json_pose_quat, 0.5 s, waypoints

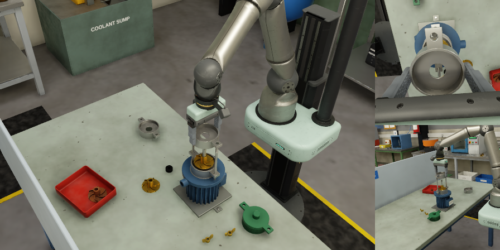R 495 65 286, 0 0 -100, 100 -5 0, 86. Base. Camera 1121 710 1117, -49 -57 -66, -76 65 1
{"arm": {"position": [0.495, 0.065, 0.286], "rotation": [0.000, 0.726, 0.687, 0.000], "gripper": 0.086}, "base": [0.000, 0.000, 0.000]}

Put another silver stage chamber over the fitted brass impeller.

{"arm": {"position": [0.495, 0.065, 0.275], "gripper": 0.075}}
